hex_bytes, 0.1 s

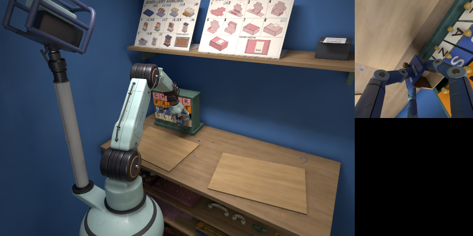R -26 715 1320, 18 95 26, 51 -32 80, 35, tips 0 -10 142, 31 13 146, -31 13 145. Base. Camera 871, -3 47 88, 100 6 0

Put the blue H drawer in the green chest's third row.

7FE8508187E38047F2DAE800800800800800800800800800800800800
